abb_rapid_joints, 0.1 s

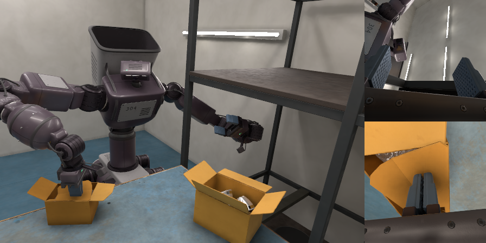R joints 110 103 -98 120 96 -66 -20, 576 -401 113, -5 3 -100, 85 -52 -6, 2. L joints 59 55 -12 93 -19 81 -122, 655 212 285, -36 -90 26, 68 -7 73, 94. Torso joints 110. Camera 1359 -552 633, -75 57 -32, 59 81 5
T_ROB_R: MoveAbsJ [109.9,103.0,-97.6,120.1,96.0,-66.5,-19.7], vmax, fine, tool0;
T_ROB_R: g_MoveTo 1.9;
T_ROB_L: MoveAbsJ [59.1,55.0,-12.2,93.5,-19.2,80.9,-122.2], vmax, fine, tool0;
T_ROB_L: g_MoveTo 94.0;
Set_torso [109.7];

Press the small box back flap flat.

T_ROB_R: MoveAbsJ [110.0,103.1,-97.4,120.1,96.3,-66.8,-19.9], vmax, fine, tool0;
T_ROB_R: g_MoveTo 6.0;
T_ROB_L: MoveAbsJ [59.1,54.9,-12.3,93.4,-19.2,81.0,-122.3], vmax, fine, tool0;
